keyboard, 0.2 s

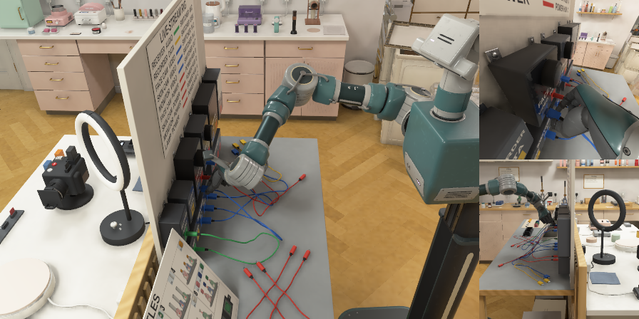R -116 793 971, -56 83 9, 8 -5 100, 6, tips 16 32 124, 15 62 125, 6 45 62, -10 43 56, -22 42 51. Base. Camera 972, -2 58 81, 100 3 0

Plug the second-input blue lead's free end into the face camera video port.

> x6
